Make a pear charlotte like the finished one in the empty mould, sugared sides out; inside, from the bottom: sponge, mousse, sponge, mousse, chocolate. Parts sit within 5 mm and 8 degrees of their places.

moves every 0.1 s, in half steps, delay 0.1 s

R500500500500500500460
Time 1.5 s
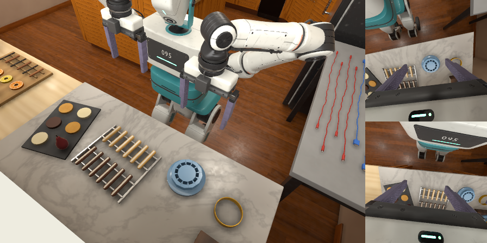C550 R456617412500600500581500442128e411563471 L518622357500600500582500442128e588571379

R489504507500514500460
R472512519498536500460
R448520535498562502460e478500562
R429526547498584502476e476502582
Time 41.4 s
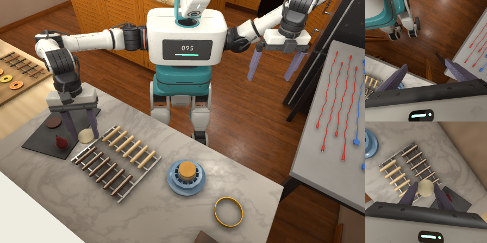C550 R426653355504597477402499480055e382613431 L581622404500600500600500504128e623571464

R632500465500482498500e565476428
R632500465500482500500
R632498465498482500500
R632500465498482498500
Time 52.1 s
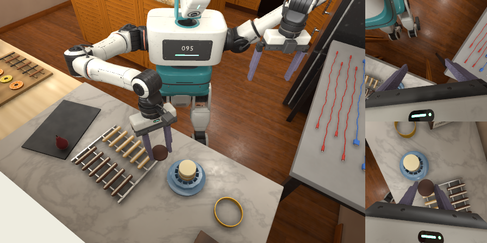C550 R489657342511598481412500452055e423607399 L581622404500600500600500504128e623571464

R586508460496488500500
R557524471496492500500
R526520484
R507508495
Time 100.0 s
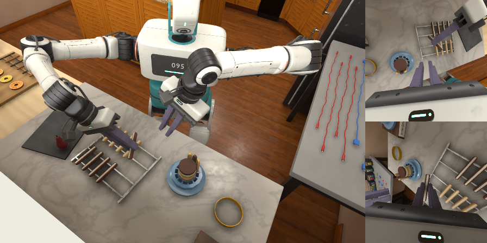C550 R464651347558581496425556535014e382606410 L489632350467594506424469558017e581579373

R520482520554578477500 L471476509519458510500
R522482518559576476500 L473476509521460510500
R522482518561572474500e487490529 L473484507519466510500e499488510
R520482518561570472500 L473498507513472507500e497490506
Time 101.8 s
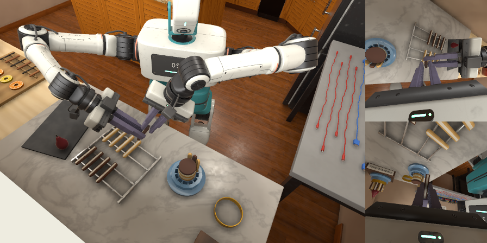C550 R472644354576564487517500599014e376603422 L475635353454588508413453515017e578577373

hold
hold
hold
hold
hold
R500500500500500500513
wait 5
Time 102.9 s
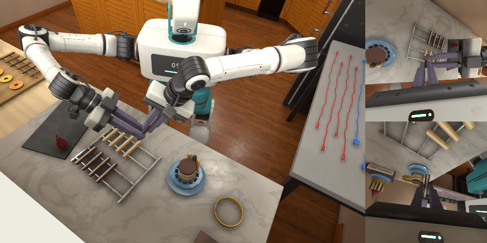C550 R472644354576564487517500599027e376603422 L475635353454588508413453515009e578577373

R490492503 L504498500
R471476505 L508494499
R463472506485486507500 L516490498
R469488507462460518500 L525486494498502498500
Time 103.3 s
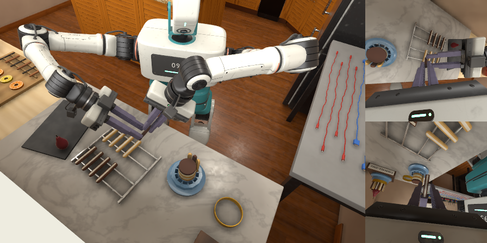C550 R469642355576564487517500599027e375603424 L476634353454588508413453515009e578577373

R481506506445442525500 L531486493492512495500
R489516505443436525500 L531492493487524491500
R492518503443434525500 L531496493483530486500
R494518503445430525500e510496479 L529500493483534484500
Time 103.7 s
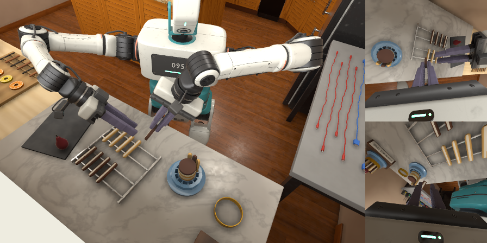C550 R465641356569571491477534591027e375604423 L482632352458590507413457525009e581577374

R494518503448428523500e510496479 L529500493483536484500
R494516503450426521500e510500479 L529500495485536485500
R492518503452424519500e510504479 L529498495485536485500
R494518503454422520500e510504479 L531498493485538485500
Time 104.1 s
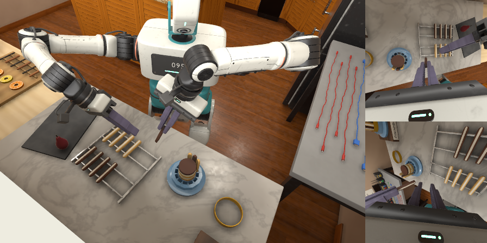C550 R463645357560580495430555545027e377604419 L489631351470595505420472552009e579577374

R494518503456422518500e510506477 L531498493487538485500
R492516503458420516500e510504479 L529500495490538483500
R492516503460418516500 L529500495492538483500
R491516505462418514500 L529498493492538483500
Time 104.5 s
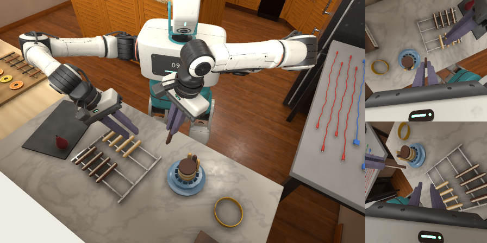C550 R461649357550587500416549478027e380605414 L496631349483599503436487576009e576576374

R493516505467416513500 L531502491494538483500
R492518503469414513500 L529508493496538483500
R492518503471414511500e516504475 L525518490495530485500
R494516503473412509500e516502477 L515532491497516492500
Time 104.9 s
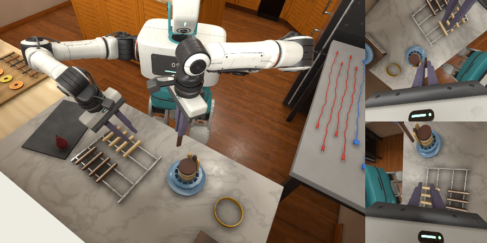C550 R459653358539592505445527421027e383607408 L502632348496600501460497592009e574577373

R491514505477412510500e518504476 L509542493498506496500
R492516503479410508500e518506476 L505544490
R492516503481410506500e518506476 L503544490
R492516503485410505500e518508476 L501542492
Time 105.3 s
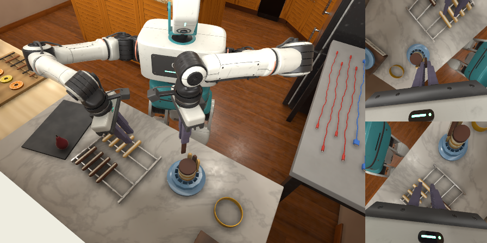C550 R458656359527596510507509401027e386608403 L505640346500600500467500595009e575580371

R493522505488410503500 L501538492
R493534505490412503500 L501534492
R495548506494432501500 L501528494
R500560504498464502500 L500524496e502504498
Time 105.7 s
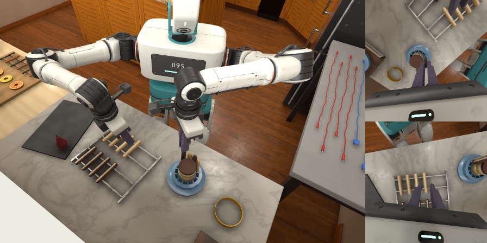C550 R456661360516598515568500427027e390611398 L505648344500600500467500594009e576583368

R502552504 L498516496
R500526502500498500500 L500506498
R500506500 L500502500
hold
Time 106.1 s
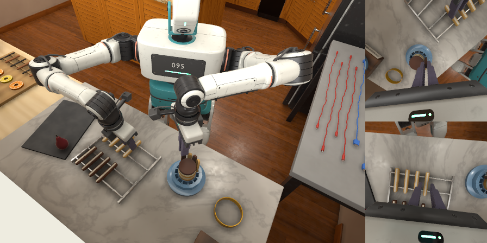C550 R456671361512598517579500439027e390616397 L505652343501600500467500594009e576584368

hold
hold
R504518504 L502500498500500502500
R507538507498500500500 L504500498
R507542507 L504504500
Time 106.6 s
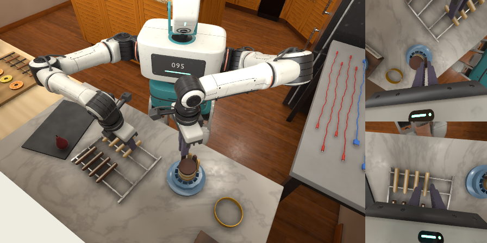C550 R456673361513598517579500439027e390617397 L505652343500600500467500594009e576584368

R504532504 L502508500
R502518504 L500512500
L500512500
hold
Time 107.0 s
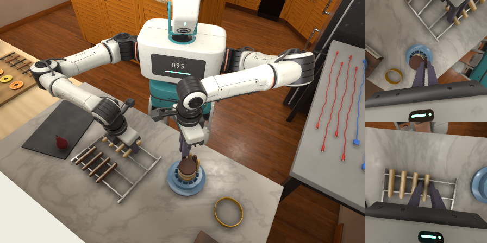C550 R457680363513598516579500439027e389620397 L505654343499600500467500594009e577584368

hold
hold
R500498498500502500483 L500510500
L500518500
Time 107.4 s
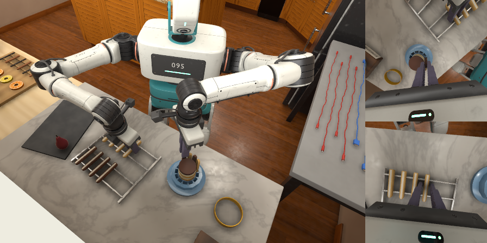C550 R457680363513598516579500439027e389620397 L505655343500600500467500594009e577585367

R500500500500500500500 L500518500
L500512500
L500506500
hold
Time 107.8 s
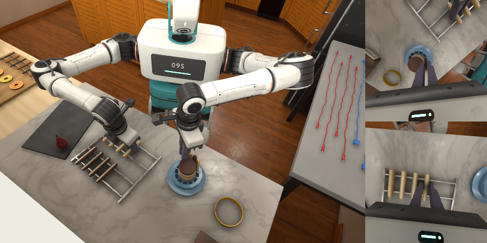C550 R457680362513598516579500439015e389620397 L505658343500600500467500594009e577586367

hold
R500500500500500500496
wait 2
L500500500502502500508
hold
L500500500500500500500
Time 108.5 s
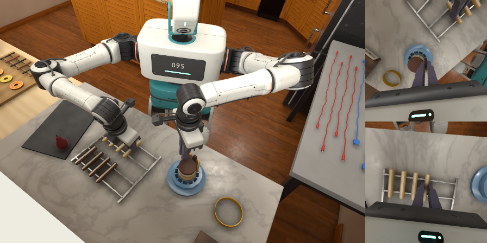C550 R457680362513598516579500439014e389620397 L505658343499600500468500595009e577586367

hold
R500484500e502484500 L500498500
R498456498 L500492500
R500434496502518500500 L500482500
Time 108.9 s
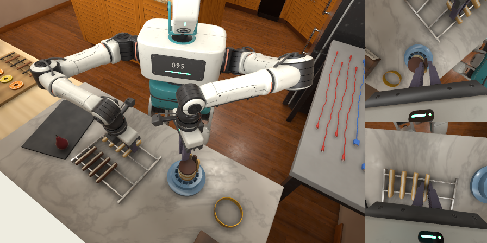C550 R457678362513598516579500439014e389619397 L505658343500600500468500595017e577586367

R505426492504548498500 L500474500
R507438493508572499500 L498468500500498502500
R511462493510588497500 L494462501500494502500
R513480493515594495500e482488522 L489460505501486506500
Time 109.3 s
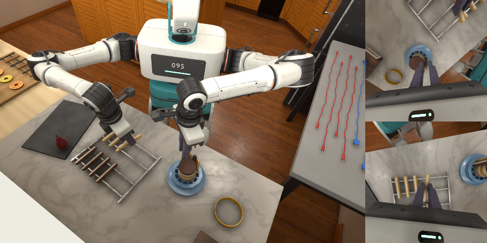C550 R458664361518597514555502417014e389612399 L505653343499600500467500595017e577585368

R513486493519596492500e482488524 L479462508503476510500
R513484493521596492500e482490524 L475466510505468515500
R513484493523596492500e484492523 L471472511507466515500
R513484493527594489500e484490525 L471474509509464515500
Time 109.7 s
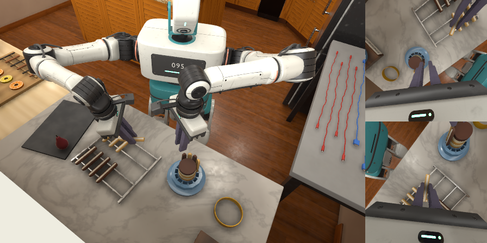C550 R461660360531595509487513402014e386609404 L501645345492600501452495588017e578582370

R513484493529592487500e484494525 L471474509509464515500
R513484495531590487500e486498521 L471474509509466515500
R513484495536590485500e486494523 L473474511509466515500
R513482493540590484500 L473472511511466513500
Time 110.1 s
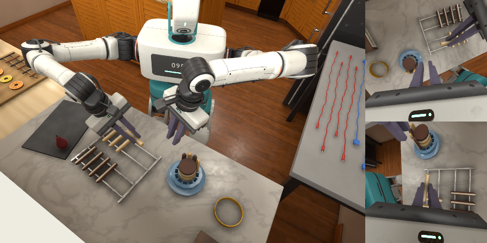C550 R464656358543590503430536439014e382608409 L495639347480598504432483571017e578580371

R513482493542588484500 L471474511513468513500
R513484493544584482500 L471474511513468513500e503490510
R511484493546584480500 L473472509515468515500e507488511
R513482495550582479500 L473472511515468513500e505492509
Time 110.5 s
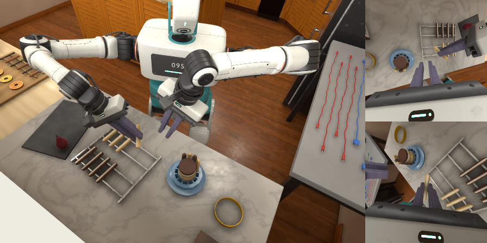C550 R467653357554584498416554508014e379607413 L489633349469595505418470549017e579578373

R513482495552580477500 L473474511515468513500e503494506
R511482493554578477500 L471478509515470511500
R511480493557576475500 L473486509515474511500
R513482495561572474500 L477498508511482509500
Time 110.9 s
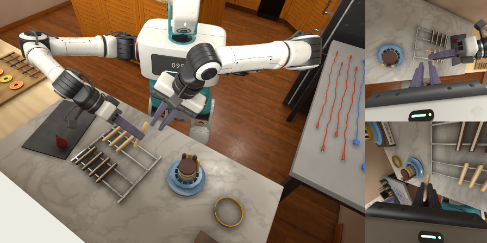C550 R469649355565576492451549572014e377606418 L483627351458590507413457524017e580576375

R513482495563570474500e494490518 L483512504
R509486495557560475500 L486520503
R507488495542546480500 L488522503500500500500
R504492496527528489500 L488522503
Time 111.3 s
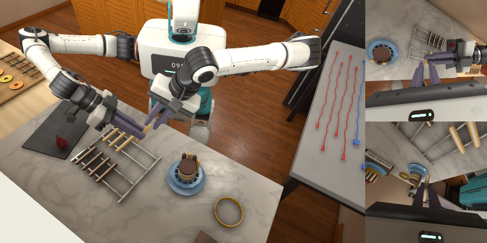C550 R472645354574567488504513599014e376605421 L478629353454588508413453515017e579577374

L490522501
R500500500502502498500 L490520501
L492516501
R500500500500500500500 L496510502
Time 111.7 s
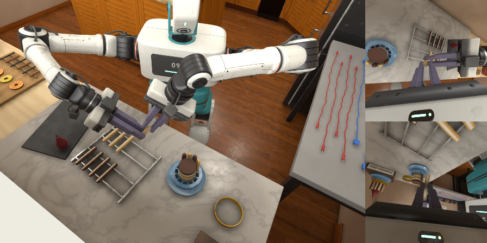C550 R472644354576564487517500599014e375605422 L476634353454588508413453515017e578578373

hold
L500500500
hold
hold
L500500500500500500490
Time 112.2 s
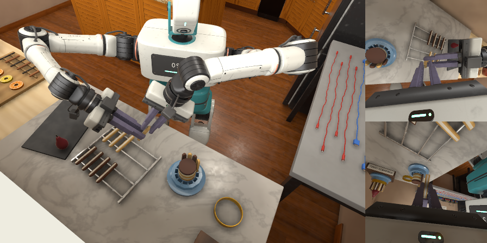C550 R472644354576564487517500599014e375605422 L475635353454588508413453515017e577578372

hold
hold
hold
hold
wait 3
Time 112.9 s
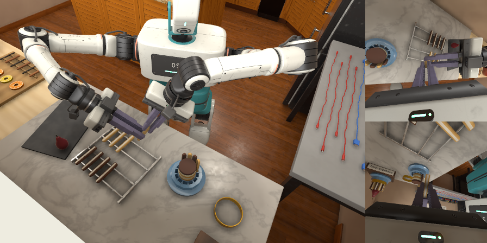C550 R472644354576564487517500599014e375605422 L475635353454588508413453515009e577578372

R502502500500500500513
hold
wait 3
R500500500
R488490503 L504498498
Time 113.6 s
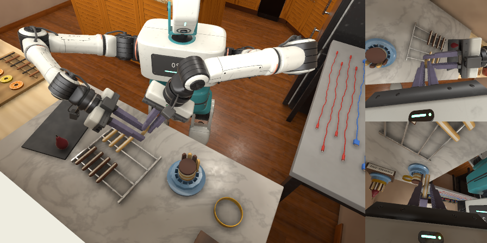C550 R472644354576564487517500599027e375605422 L475635353454588508413453515009e577578372

R469474505 L508496499
R460474502485486507500 L512492499
R460490496462460518500 L516490498
R469506489447442525500 L523490492498504498500
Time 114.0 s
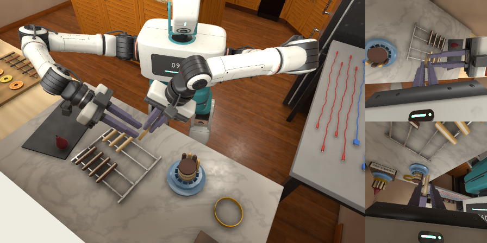C550 R467640354575565487513505599027e374605425 L477634353454588508413453515009e579578373

R475514486443436527500 L527490491495508491500
R477518484443432525500 L529492489491514487500
R479518486444430523500e513500473 L529496487488520483500
R479518484446428523500e515496473 L528500485488524479500
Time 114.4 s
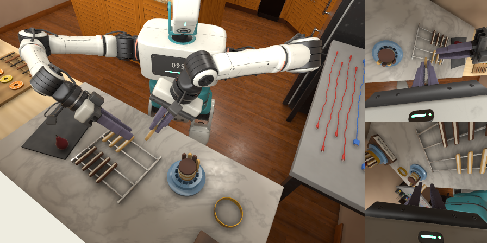C550 R461642352567574492463542583027e376606420 L482632351459591507412458522009e580577373

R477516484448426523500 L528500485488524477500
R477518486452424521500 L528500485488524479500
R479518486454424520500 L530498485488524479500
R479518484456422518500 L530498485490524479500
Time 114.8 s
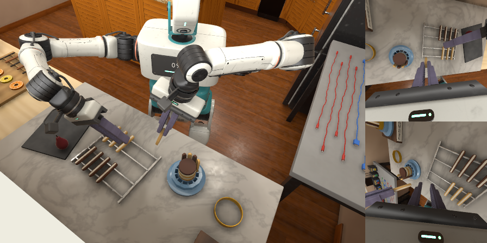C550 R456646348557582497422556529027e379606414 L489632348475597505412476541009e574576374

R477518486458420516500 L530498485492526477500
R477516486460418516500e516502475 L530504485494526477500
R477516484462416514500e518498476 L528512485494522479500
R479516484467416513500 L523522486496516483500
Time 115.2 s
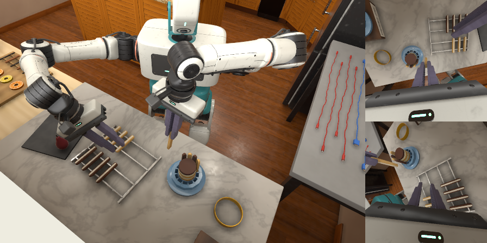C550 R451650345547588501419544462027e383608408 L495631345492600502420493559009e569575373

R479518486469414513500 L515530489497510492500
R477516486471412511500 L509536495
R477516486473412509500 L506534497500500500500e506506497
R477516486475412510500 L504534496
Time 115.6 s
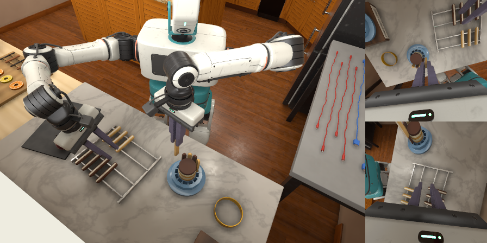C550 R446654342536593507460522411027e388609401 L499637342500600500425500566009e568576372

R477516486477410508500 L505532494
R479514484481410506500e524498478 L507534495
R479514484485410505500 L505532494
R477522486487410505500 L504530496
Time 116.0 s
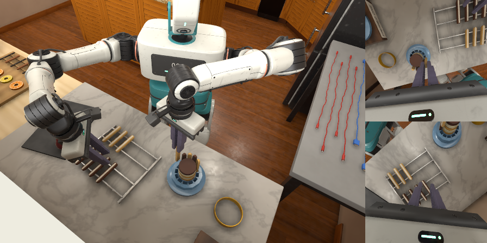C550 R441657338525596512525505403027e393610396 L500645341500600500424500566009e569578371

R479536488490410503500 L502524496
R485550490492430501500 L502520496
R494560497496464502500 L500516496
R498550502 L500512496
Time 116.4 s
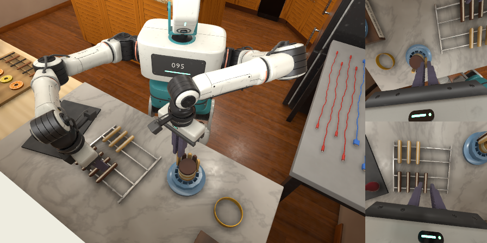C550 R437664336514598516577500436027e397613392 L501651340500600500424500566009e570580369

R500526502 L500506498
L502502500
hold
L500500500
